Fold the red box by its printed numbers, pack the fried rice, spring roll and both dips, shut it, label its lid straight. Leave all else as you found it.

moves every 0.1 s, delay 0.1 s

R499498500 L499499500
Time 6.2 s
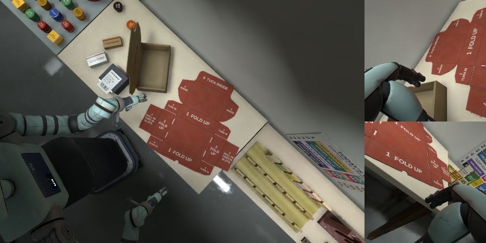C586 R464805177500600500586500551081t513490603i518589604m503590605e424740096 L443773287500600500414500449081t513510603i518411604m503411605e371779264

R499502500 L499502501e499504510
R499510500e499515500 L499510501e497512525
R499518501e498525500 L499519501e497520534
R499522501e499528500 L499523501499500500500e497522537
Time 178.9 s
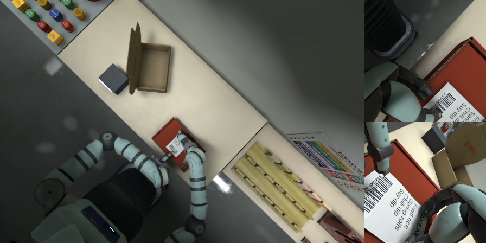C586 R498807246508599507442499582042t513512604i518566605m503567605e509761153 L480802227551557564549419533022t513478604i518444605m504444605e412770244

hold
R500505499
Ri501503501
L499499500
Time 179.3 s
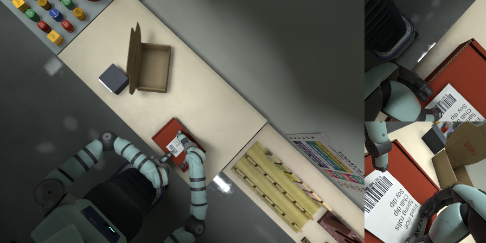C586 R498807246508599507442499582042t513512604i518567605m503567605e509761153 L480802227551557564549419533021t513478604i518444605m504444605e412770244

R499502499t501500501 L493496498501500500500t500506500i500494500m500494500
R499497499 L483490495502500498500t500511500i500488500m500488500
R492493493t500500501 L473487503503500497500t500516500i500484500m500484500e485486521
R479492481 L464488521503500497500t500516500i500484500m500484500e471484531
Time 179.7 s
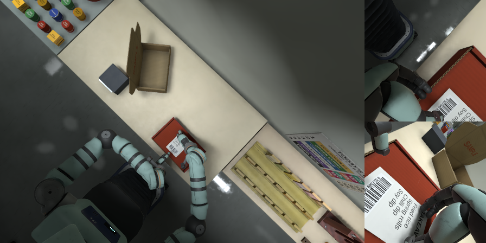C586 R497806245508599506442499582044t513512605i518569606m503567605e510761151 L473799227553554565547417531041t513487604i518434606m504434606e409766249

R477497478t499500500i499498500 L458489534503500497500t500511500i500490500e457491533
R486506486i499498499 L456490539503500497500e448498528
R495508496 L457491541504499497500e444501522
R498506499 L458491542504499496500e441502517
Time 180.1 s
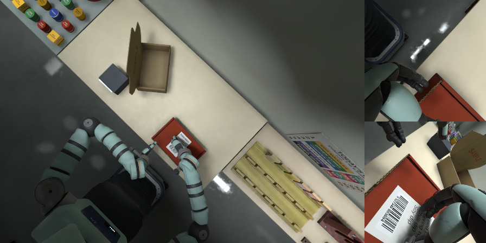C586 R491807239508599507442499582043t513511605i518567605m503567605e512762146 L455795244556548568542413527062t513498604i518424606m504424606e388764262

R499501499 L460492539504499497500e442502512
R500496499 L464492534503499498500e447501507
R493492492t501501500 L472493527503500498500e458499503
R479492479 L481495518
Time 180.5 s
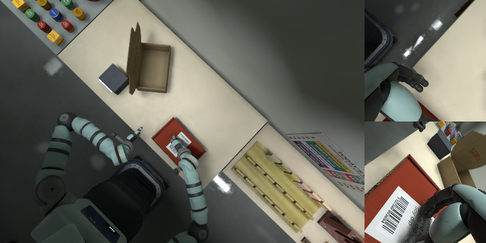C586 R490806238508599506442500582043t512512605i517567605m503567605e513761145 L440792259558543570538411523062t513498604i518424606m504423606e364764266

R477498477 L489496508502499499500
R488505486 L496497502
R496508495 L500499499500500500500
R499507499
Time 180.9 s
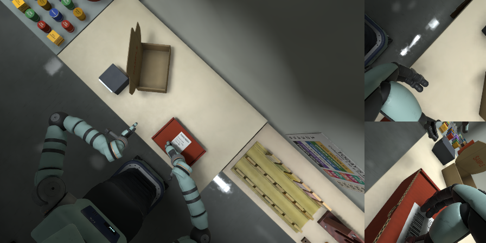C586 R484808232509599506442500582042t513512605i517567605m503567605e515763141 L438791262558541570537410522062t513498604i518424606m504423606e360763266

L500499500
R500503499
hold
Ri501500501 L500499499
hold
R500498499t501495500i501507501m500506500
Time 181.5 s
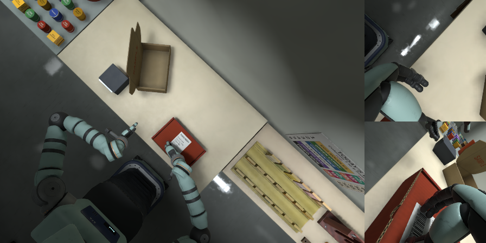C586 R483808232508599506442499582043t512511605i517566605m503567605e514763141 L437791262558541570537410522062t513498604i518424606m504423606e360763266

R500489499t501488499i501514500m500511500
R505476494t500489500i501515499
R513467485t500493500i500507499
R522469473i499500500
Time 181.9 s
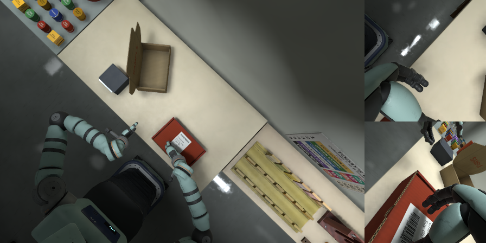C586 R486799229508599506442500582065t513501605i518580605m503577605e518758138 L438791262558542570537410522062t513498604i518424606m504423606e360763266

R531478460
R537485452
R539488450t500501500i500499500
R540489450
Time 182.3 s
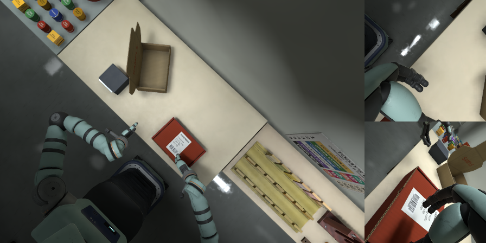C586 R501792210508599507442499582065t513500605i517578605m503577605e524752117 L438791262558541570537410522062t513498604i518424606m504423606e360763266

R539488450
R530490461
R514495482
R503499496
